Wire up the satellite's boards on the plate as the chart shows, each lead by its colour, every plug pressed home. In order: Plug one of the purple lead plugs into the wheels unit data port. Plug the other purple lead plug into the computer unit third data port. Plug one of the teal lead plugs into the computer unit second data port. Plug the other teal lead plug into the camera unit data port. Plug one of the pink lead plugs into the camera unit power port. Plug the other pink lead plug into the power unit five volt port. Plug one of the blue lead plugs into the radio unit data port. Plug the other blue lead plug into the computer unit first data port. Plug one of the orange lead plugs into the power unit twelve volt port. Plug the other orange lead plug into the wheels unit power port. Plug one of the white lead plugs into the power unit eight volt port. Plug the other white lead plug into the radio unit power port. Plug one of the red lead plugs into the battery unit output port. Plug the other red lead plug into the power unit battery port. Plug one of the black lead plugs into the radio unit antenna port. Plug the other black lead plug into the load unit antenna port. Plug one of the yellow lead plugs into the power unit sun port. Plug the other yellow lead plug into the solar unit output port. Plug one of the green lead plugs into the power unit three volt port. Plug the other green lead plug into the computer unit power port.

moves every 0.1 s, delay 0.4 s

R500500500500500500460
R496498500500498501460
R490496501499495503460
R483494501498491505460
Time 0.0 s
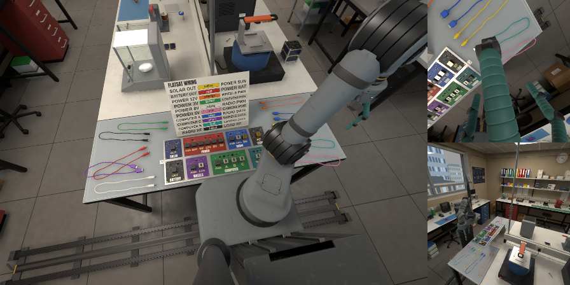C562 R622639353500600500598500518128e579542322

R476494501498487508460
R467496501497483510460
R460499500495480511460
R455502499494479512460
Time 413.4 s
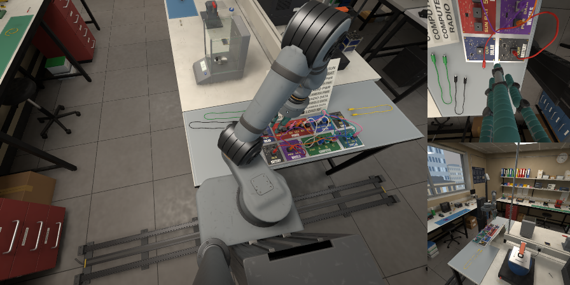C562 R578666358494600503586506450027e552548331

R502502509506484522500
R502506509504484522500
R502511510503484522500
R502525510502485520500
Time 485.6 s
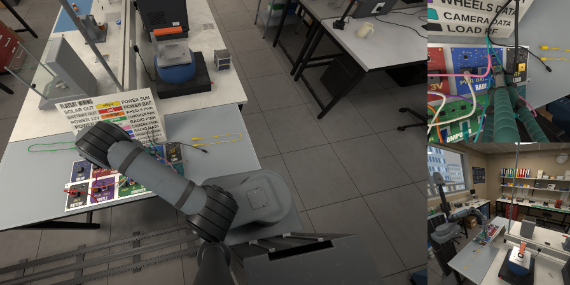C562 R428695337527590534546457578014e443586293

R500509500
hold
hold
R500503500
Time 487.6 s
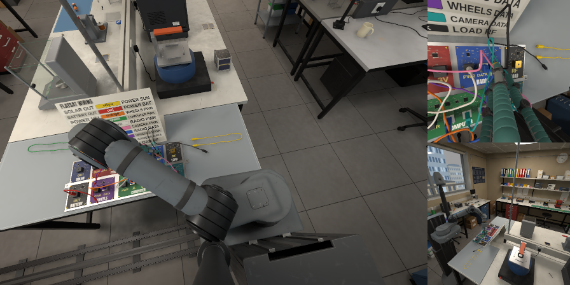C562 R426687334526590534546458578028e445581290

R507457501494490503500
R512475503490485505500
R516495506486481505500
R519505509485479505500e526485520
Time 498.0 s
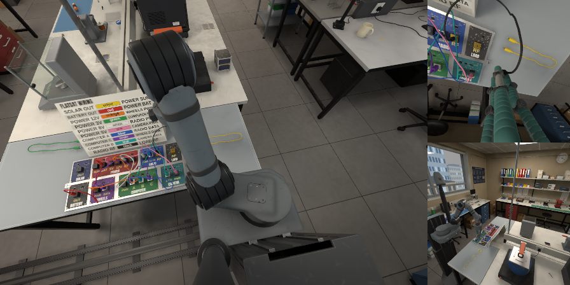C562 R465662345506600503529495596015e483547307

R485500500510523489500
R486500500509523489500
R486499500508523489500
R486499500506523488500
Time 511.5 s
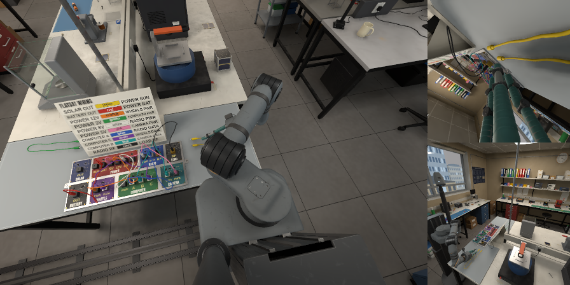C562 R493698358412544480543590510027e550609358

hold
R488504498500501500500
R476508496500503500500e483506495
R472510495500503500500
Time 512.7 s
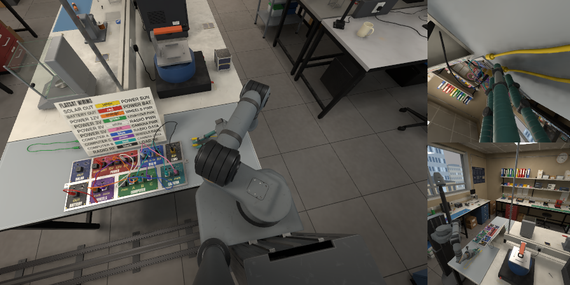C562 R481704356412545485545589507027e541614355

R500503499500499499483
hold
hold
hold
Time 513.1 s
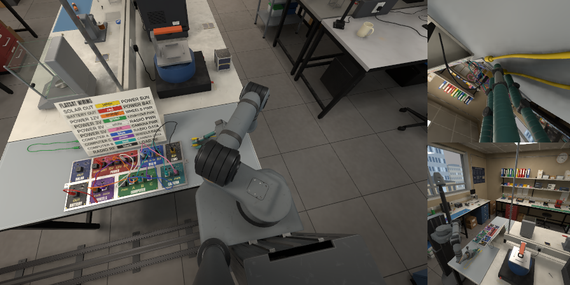C562 R481705356412545486544589507027e541615356

R499501499
hold
hold
R499501500500500500504
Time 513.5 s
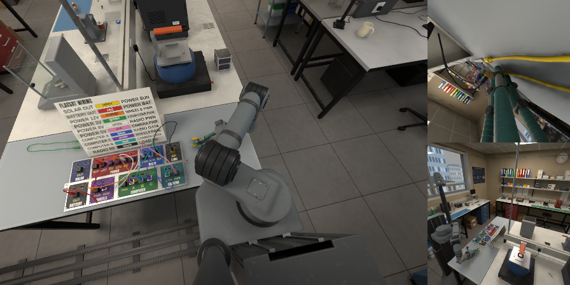C562 R481706356412545485545589508016e541615355

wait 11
R500491500
R500480500
R500468500
R500459500500501500500
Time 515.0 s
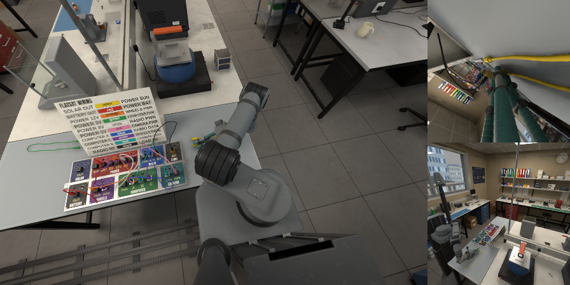C562 R481706356412545485545589508016e540615356

R499449501500502499500
R499442502499504498500
R497439503499509495500
R496438504500513492500
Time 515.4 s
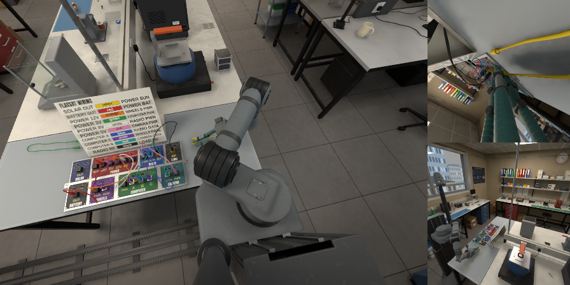C562 R481698356412546486546589508016e540607354

R495438504500515492500
R494438504499515493500
R494439504499514495500
R495439505499514496500
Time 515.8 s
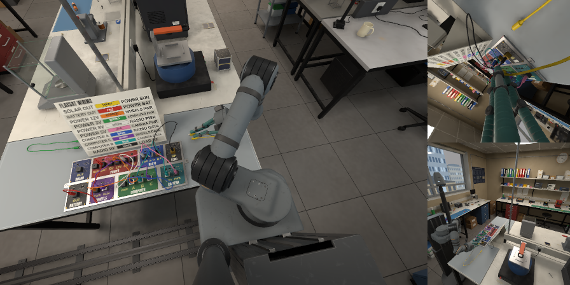C562 R480674357415552494551586504016e535580345

R495438504499514499500
R494437503500513502500
R493437502501511506500
R493437501503510510500
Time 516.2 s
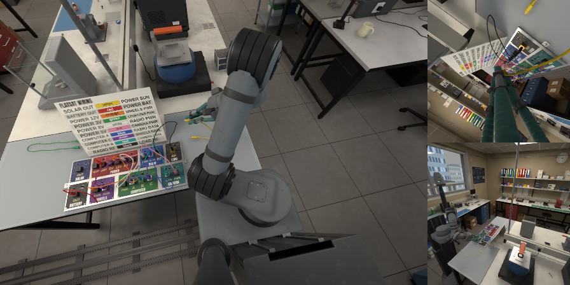C562 R478650358422561511561579492016e522552321

R494440500506508516500e494493472
R494446498509504522500
R495459495511500525500
R496469497511498525500
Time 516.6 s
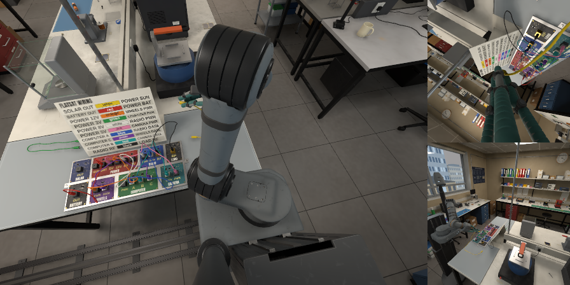C562 R475620359426561528558579479016e510539297

R497463500509497521500
R499452500506497514500
R500443498503497507500
R500439499502499504500
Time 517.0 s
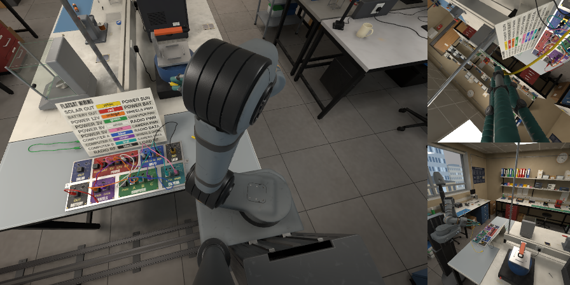C562 R473599357415535539532594486016e510539290

R500444501
R500450502
R500446502
R499440501
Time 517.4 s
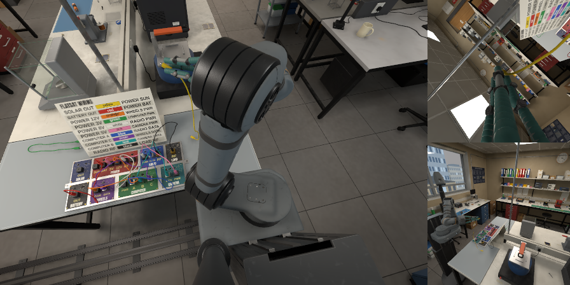C562 R472579356408513538512599495016e511539289

R495437500500499502500
R489439498501497502500
R471453493501494503500
R453470488501492504500
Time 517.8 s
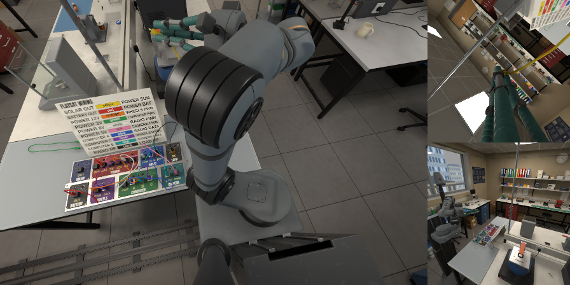C562 R472556356408512538511599496015e505538283

R441484484501491504500
R439493482501492503500
R446498484501493503500
R455500487501495502500
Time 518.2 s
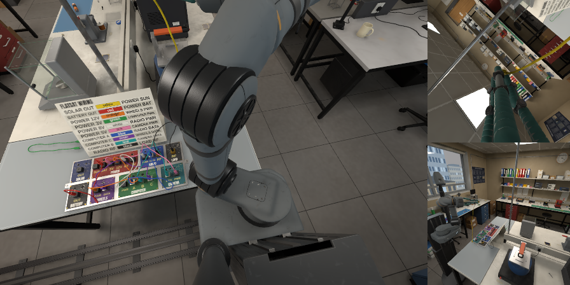C562 R465532354406512533511599496015e503538283

R466501491500496502500
R476500494500497502500
R487500497
hold
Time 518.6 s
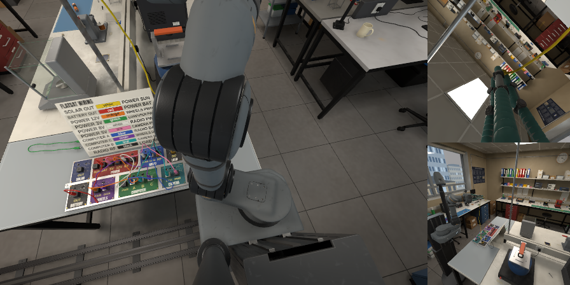C562 R441527347402507520507600499015e503538278

hold
hold
R500501500
hold
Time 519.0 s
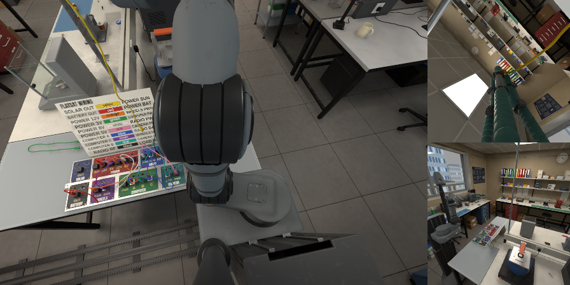C562 R430527344401505515505600499015e503538276

R500500500
B500501500
B500502500
B499504500
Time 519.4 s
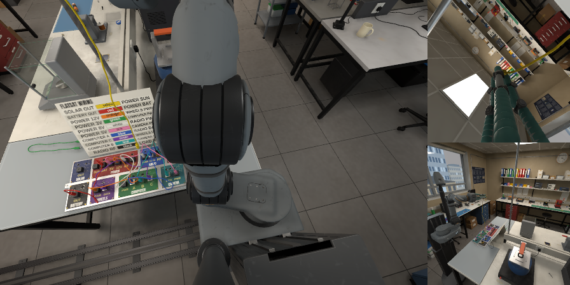C562 R430528343401505515505600499015e502538276

B499505500
B500507500
B500508500
B500509500
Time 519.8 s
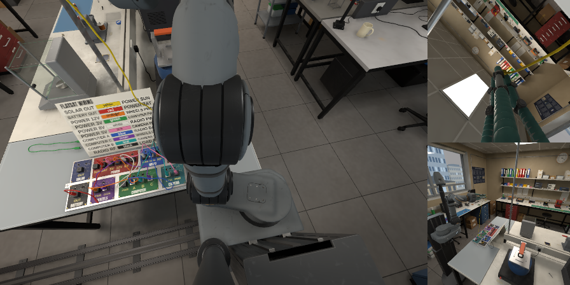C562 R430528343401505515505600499015e502538276

B500509500
B499510500
B499510500
B500510500
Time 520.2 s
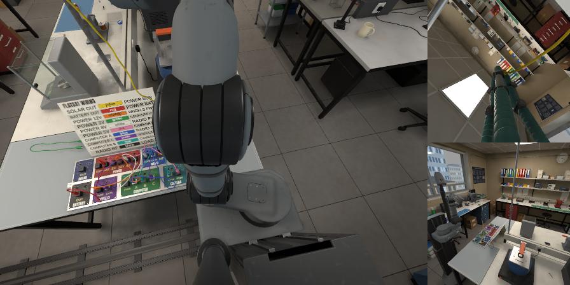C562 R430528343401505515505600499015e502538276

B500510500
B499510500
B499509500
B500508500
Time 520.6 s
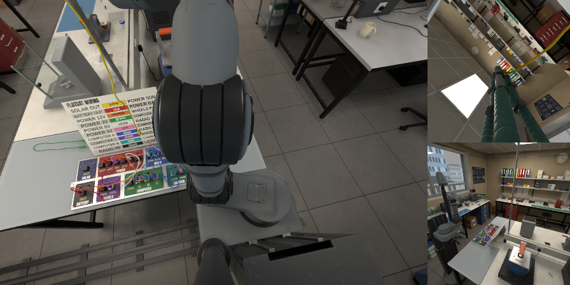C562 R430528344401505515505600499015e502538276

B500507500
B500506500
B500505500
B499504500
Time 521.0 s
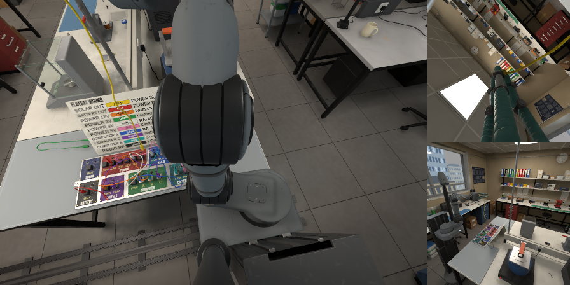C562 R430528344401505515505600499015e502538276

hold
hold
B501501500
B500503500
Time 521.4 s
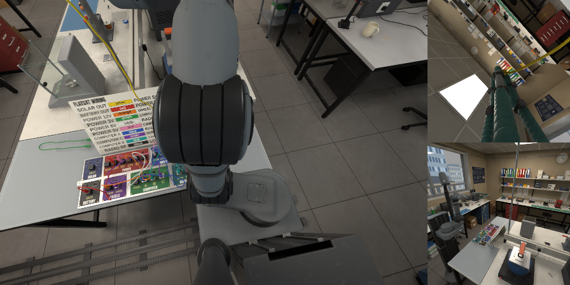C562 R430528343401505515505600499015e502538276

B499504500
B500506500
B500507500
B499508500
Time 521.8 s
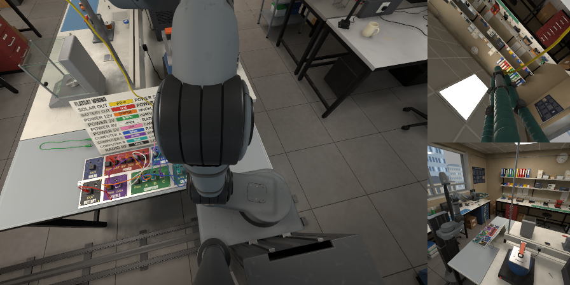C562 R430528344401505515505600499015e502538276

B500509500
B500510500
B499510500
B500510500
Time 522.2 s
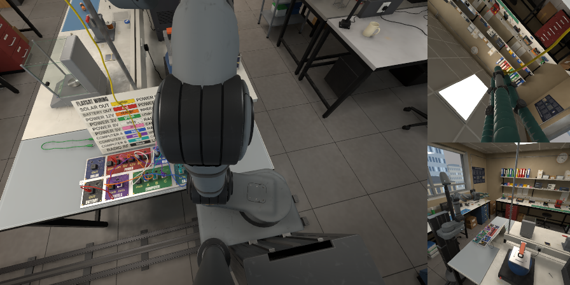C562 R430528343401505515505600499015e502538276

B500510500
B499510500
B499509500
B500509500
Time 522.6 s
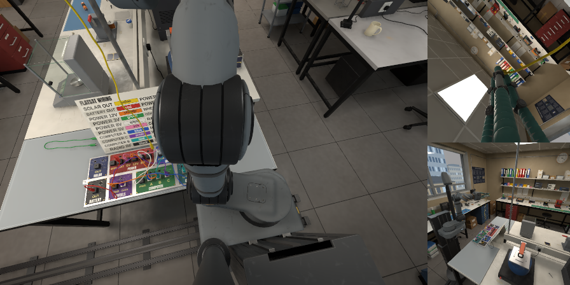C562 R430528344401505515505600499015e503538276

B500508500
B499507500
B500505500
B500504500
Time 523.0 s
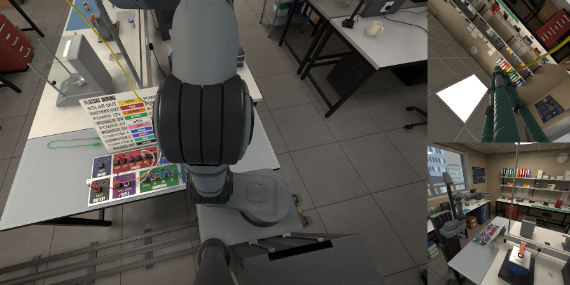C562 R430528344401505515505600499015e502538276

B500503500
hold
hold
B499502500
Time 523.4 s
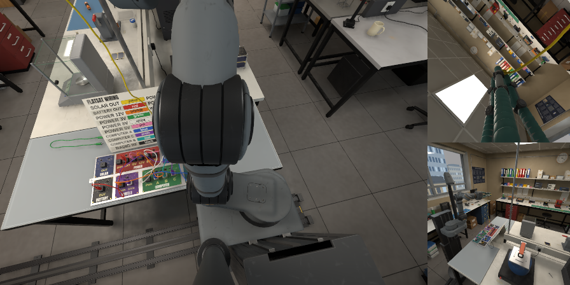C562 R430528344401505515505600499015e503538276

B499504500
B500505500
B500506500
B500507500
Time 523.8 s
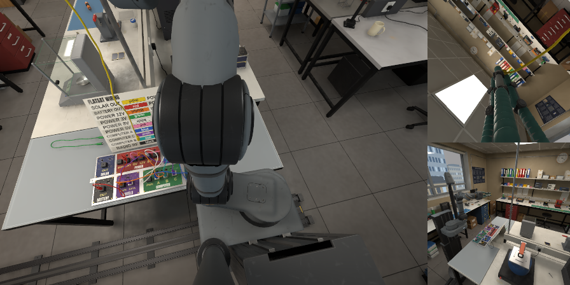C562 R430528344401505515505600499015e503538276

B500509500
B499509500
B499510500
B500510500
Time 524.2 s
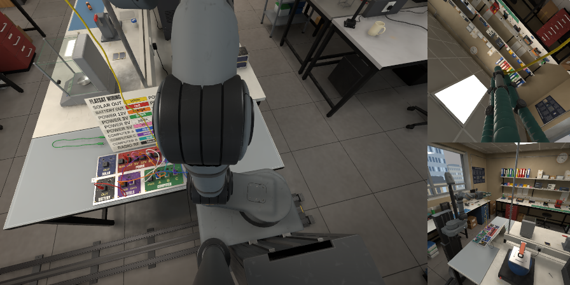C562 R430528343401505515505600499015e503538276

B500510500
B499510500
B499510500
B500509500
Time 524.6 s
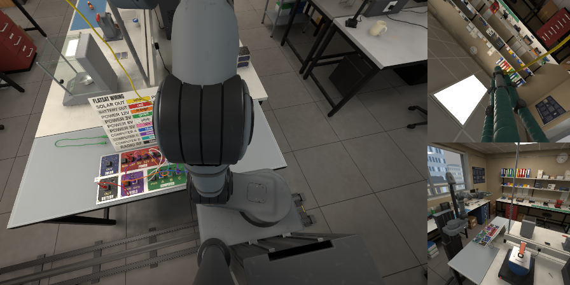C562 R430528344401505515505600499015e502538276

B500508500
B500508500
B500507500
B499505500
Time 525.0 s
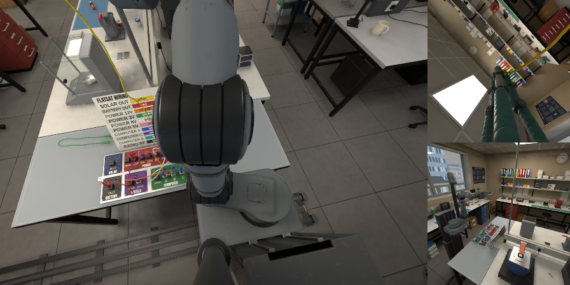C562 R430528344401505515505600499015e502538276

B500503500
hold
B500501500
hold
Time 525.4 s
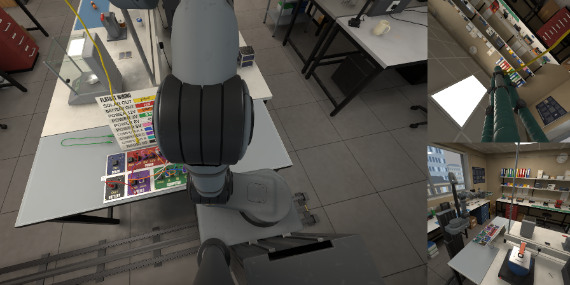C562 R430528343401505515505600499015e502538276

B499503500
B499504500
B500506500
B500507500
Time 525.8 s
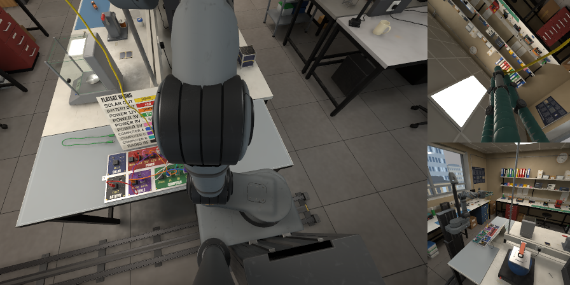C562 R430528343401505515505600499015e502538276

B500508500
B500508500
B499509500
B499510500
